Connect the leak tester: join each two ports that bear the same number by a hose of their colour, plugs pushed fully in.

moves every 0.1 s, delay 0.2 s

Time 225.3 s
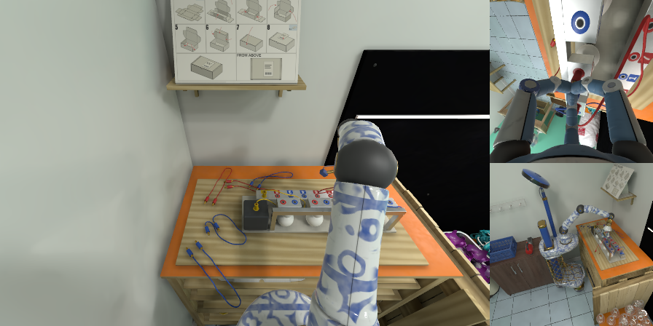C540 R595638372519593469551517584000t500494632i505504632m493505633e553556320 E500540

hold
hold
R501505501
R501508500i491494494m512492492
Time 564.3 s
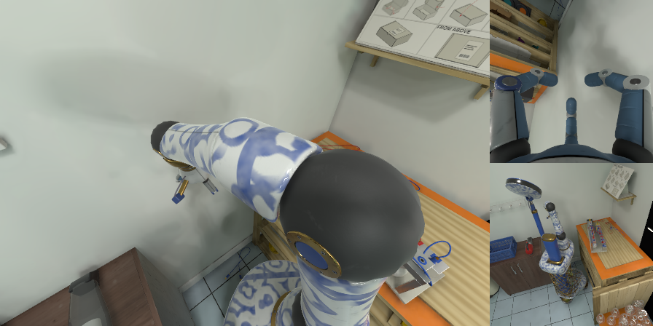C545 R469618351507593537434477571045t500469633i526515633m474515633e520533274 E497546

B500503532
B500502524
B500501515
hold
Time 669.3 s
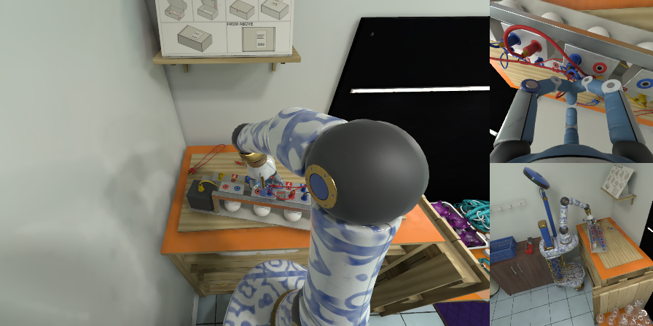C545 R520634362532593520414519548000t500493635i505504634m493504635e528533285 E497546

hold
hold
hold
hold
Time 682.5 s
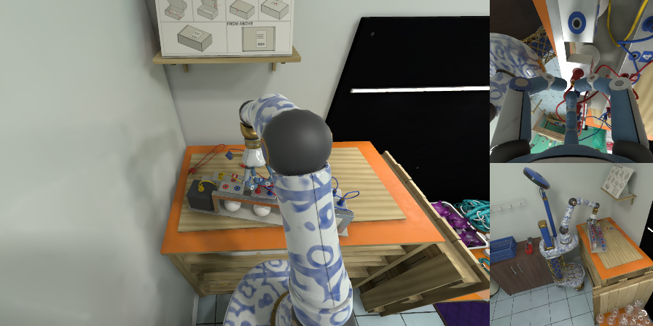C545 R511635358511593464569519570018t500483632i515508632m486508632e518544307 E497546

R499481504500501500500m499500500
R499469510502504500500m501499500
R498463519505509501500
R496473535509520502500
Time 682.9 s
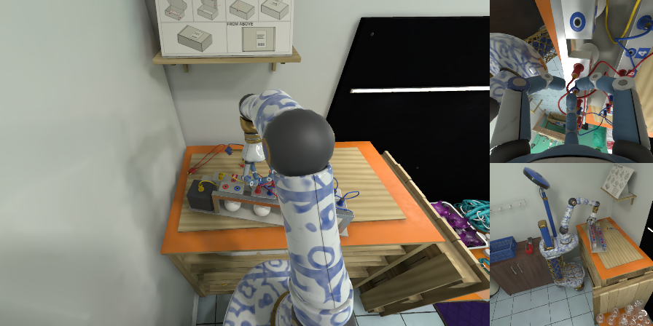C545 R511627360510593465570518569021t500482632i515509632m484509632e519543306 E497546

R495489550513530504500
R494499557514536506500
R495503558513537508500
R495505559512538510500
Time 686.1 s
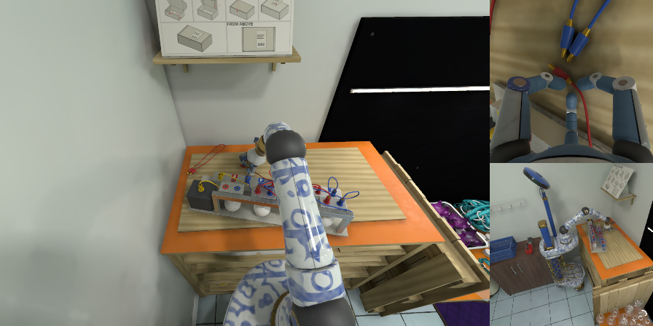C545 R502678419462591518582542462020t500482632i515509632m485509632e524576340 E497546

R500504500
R500500500t500500501
Rt500500502
hold
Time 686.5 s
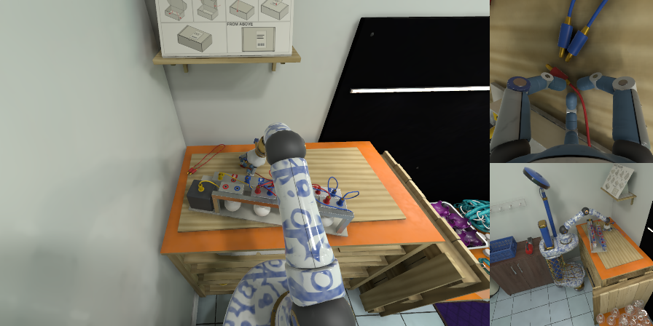C545 R502679419461590518582543462019t500483631i515509632m485509632e524577340 E497546

hold
hold
Rt500499501
Rt500500501m501499500
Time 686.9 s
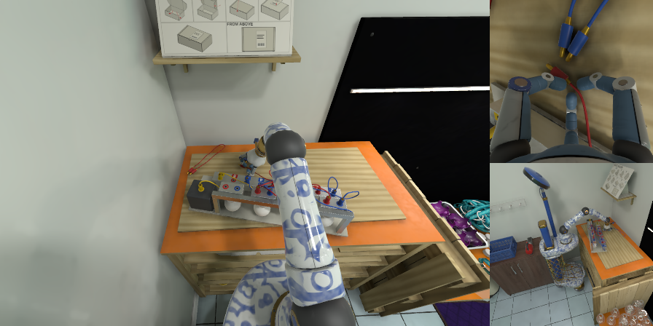C545 R502679419461590518582543462019t500483632i515509632m485509632e524576340 E497546

Rt500504500i496498500m504498500
hold
Rt500501500i499499499m501499499
Rt500502499i496497497m504497497
Rt500505497i493496495m507496495
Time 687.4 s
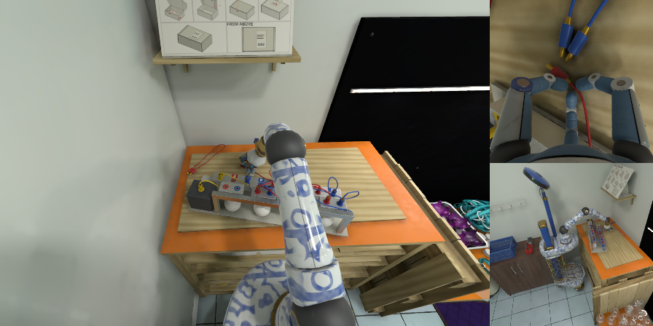C545 R502679418461591518582543462012t500487632i513508632m488507632e524576340 E497546

Rt500506497i492495495m508495495
Rt500498502i502501503m497502503
hold
Ri504503504
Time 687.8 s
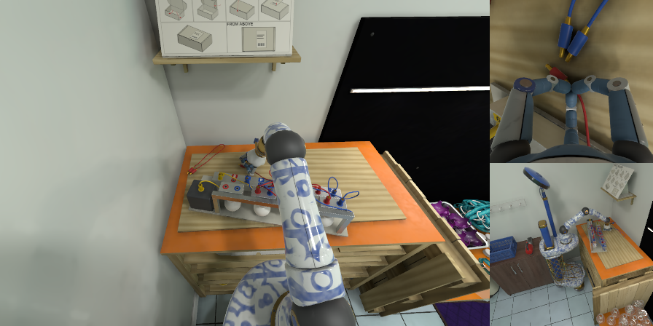C545 R502679418462591518582542462001t500491629i508504629m492503629e524577340 E497546

R500501500
Ri500501500
R500502500t500500501i499499500m501500500
Rt500504501i495497500m504498500
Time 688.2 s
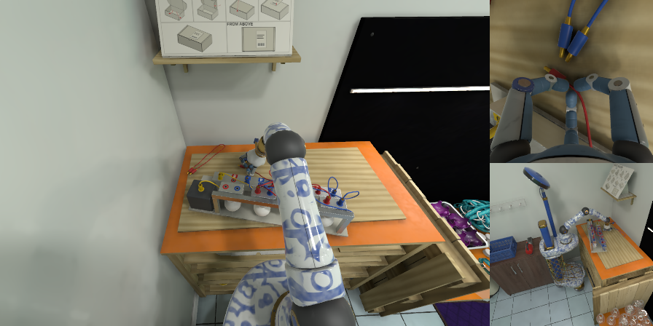C545 R502679419462591518582542462011t500487632i512507633m488507633e524577340 E497546

hold
Rt500504501i495497500m504497500
Rt500504501i495497500m504497500
Rt500504501i494497499m505497500
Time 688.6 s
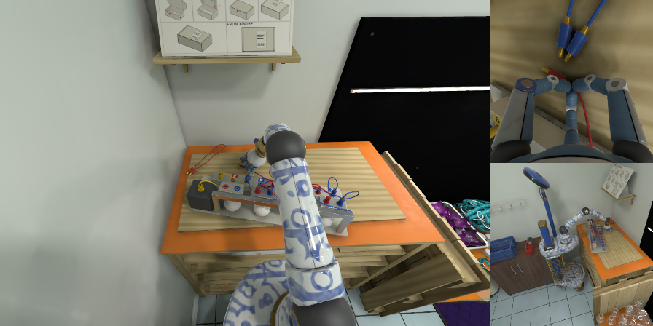C545 R502679419461591518582543462003t500492632i508504633m491505633e524577340 E497546

Rt500505500i494497498m506497499
Rt500501499i497498497m503499498
Rt500504497i492496494m507496495
Rt500507495i488494491m510494492
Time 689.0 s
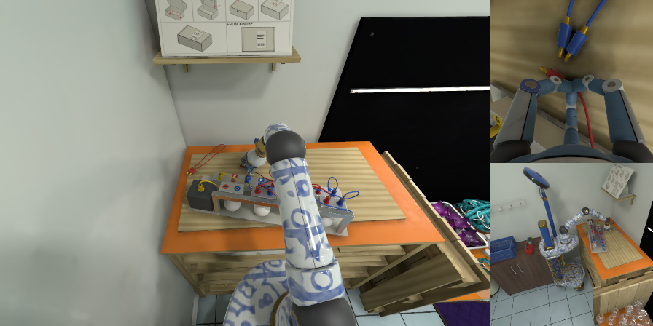C545 R502679419462591518582542462000t500494634i507504636m493504635e524577340 E497546

Rt500509494i486492489m512493490
hold
hold
R500499500
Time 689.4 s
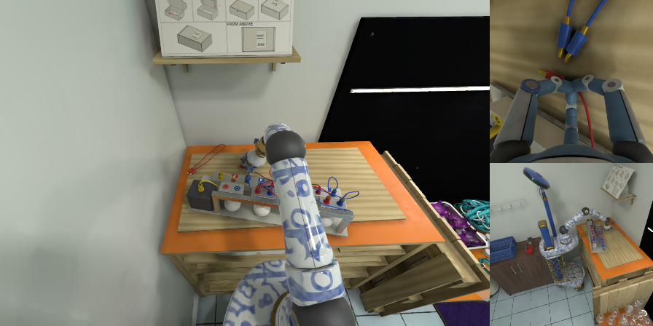C545 R502679419462591518582542462000t500495633i507503635m493504634e524577340 E497546

R500496500
R500490500
R500485500
R500482500
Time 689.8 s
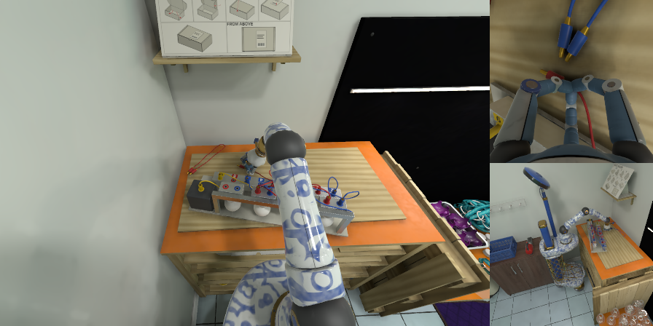C545 R502678418462591518582542462000t500495633i507503635m493503634e524576339 E497546

R499481500
R499487500
R500494500
hold
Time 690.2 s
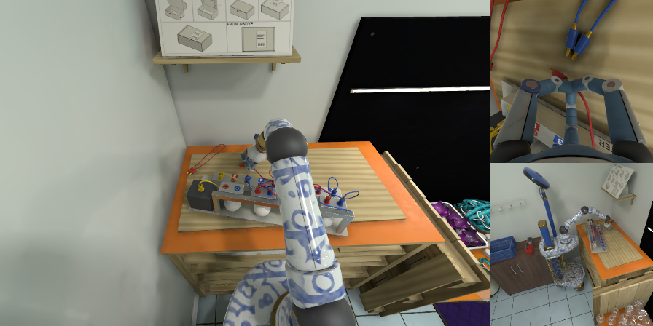C545 R502671419462591518582542462000t500495633i507503635m493503634e523572337 E497546

hold
R502491496502502498500
R505480492505504496500
R511465487509507495500
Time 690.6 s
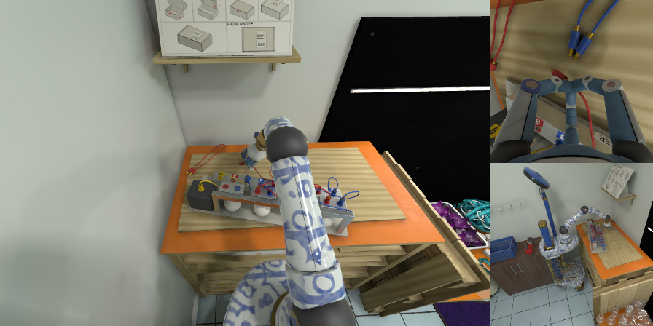C545 R502670418462591518582542462000t500495633i507503635m493503634e523570336 E497546

R516454483512510493500
R520450480511511492500
R524450479509511493500
R529452480506510493500
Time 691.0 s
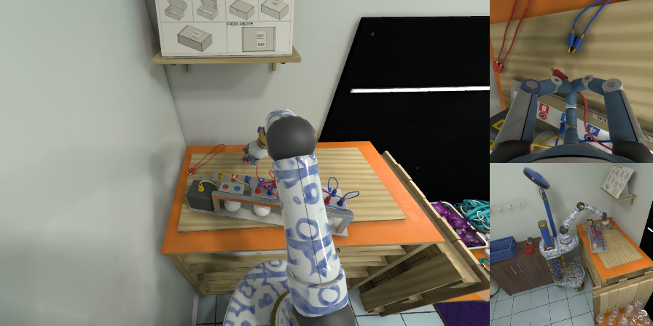C545 R508653413473589536581541458000t500495633i507503635m493503634e521552319 E497546

R533455481502510494500
R537459482497510495500
R542464483493510495500
R546469482488510494500
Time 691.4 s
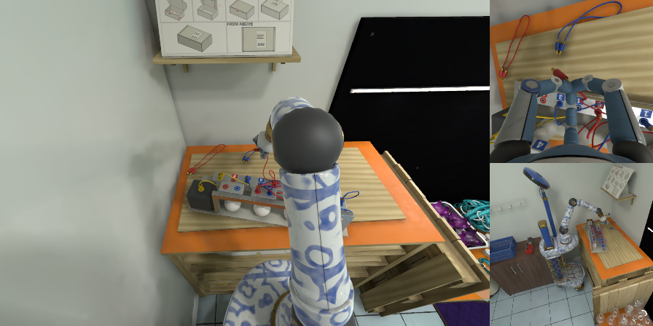C545 R521633405487588546577538449000t500495633i507503635m493503634e523541303 E497546

R548476480482510494500
R544493479474511494500
R537511479466511493500
R526528481462511493500
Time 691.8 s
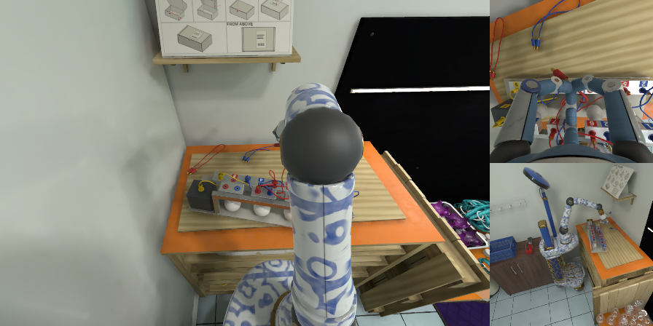C545 R541621396500596528571520432000t500495633i507503635m493503634e523541305 E497546

R515540482462509493500
R510545482465507494500
R508543482472506495500
R506534483483504496500
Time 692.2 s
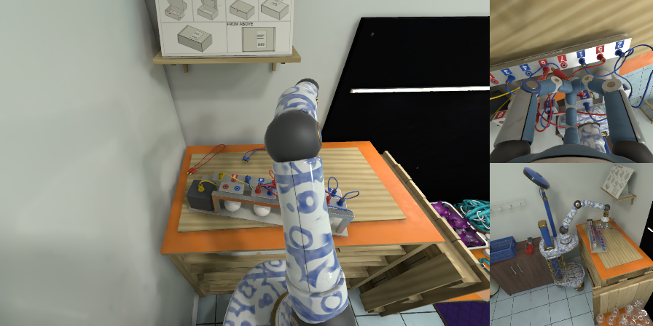C545 R552635386510596474560473425000t500495633i507503635m493503634e521561329 E497546

R504525485492502498500
R502516488
R502509493499500500500
R501504497
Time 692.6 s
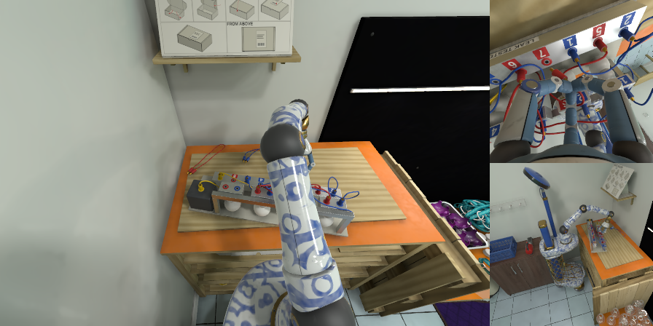C545 R554648378513587452554453430000t500495633i507503635m493503634e520569335 E497546

hold
hold
hold
hold
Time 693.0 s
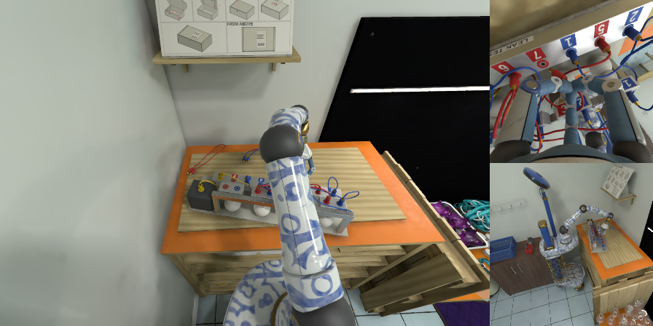C545 R554650377513587452554453430000t500495633i507503635m493503634e520569335 E497546

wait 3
R498503502
R496507503
R495509504
R495509503
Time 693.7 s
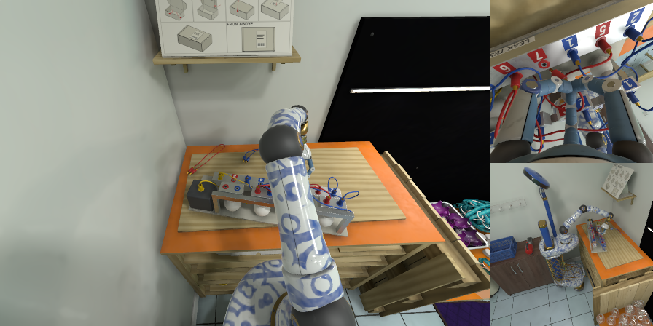C545 R554651378513587452554453430000t500495633i507503635m493503634e520570335 E497546

R496507500
R498504498
R499502497
R499502498
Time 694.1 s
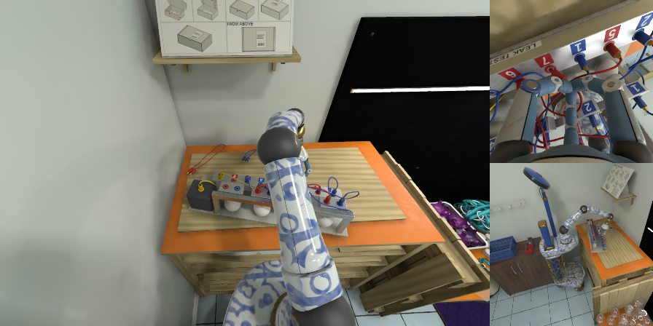C545 R552654378513587452554453430000t500495633i507503635m493503634e519572336 E497546

R497502499
R496502500501500501500
R494502501502500502500
R493501501503500502500
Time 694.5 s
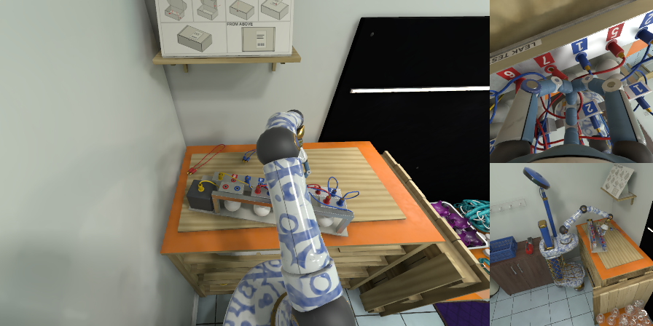C545 R551655378513587452554454430000t500495633i507504635m493504634e519571336 E497546

R491500501503501502500
R489501502504501503500
R489502502504501503500
R490502501504501503500
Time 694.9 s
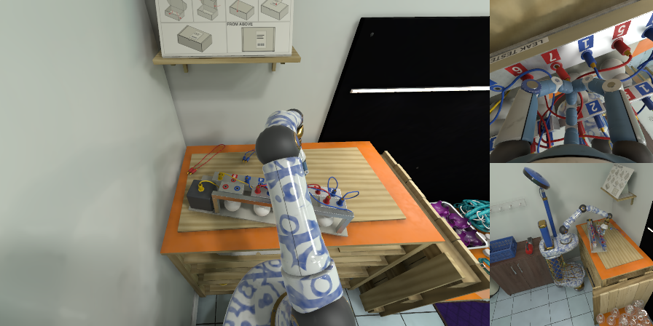C545 R548654378509590457555459427000t500495633i507504635m493504634e518569334 E497546

R493503501
hold
hold
hold
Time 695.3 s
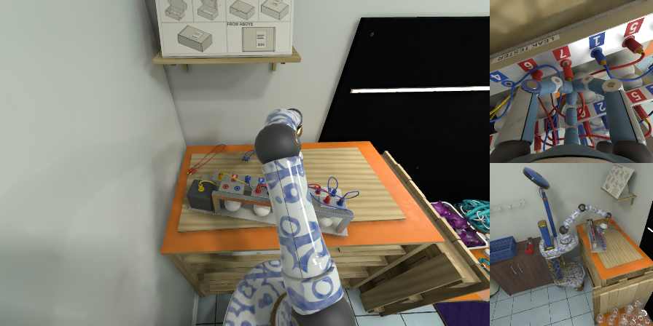C545 R545654379507591460555463425000t500495633i507504635m493504634e517567332 E497546

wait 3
R500505500
R501509500
R502512499
R501514499
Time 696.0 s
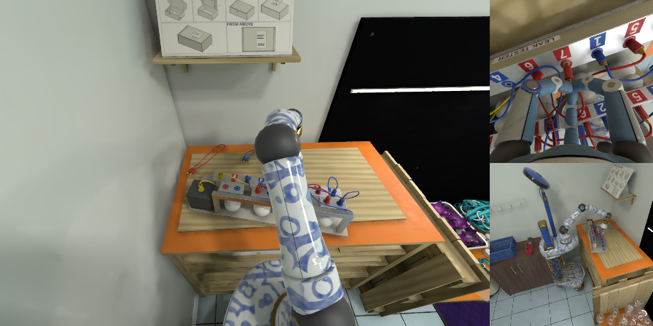C545 R545655379506591460555463425000t500495633i507504635m493504634e518567333 E497546

R501514499i487492490
R501514499
R501514499
R500514499
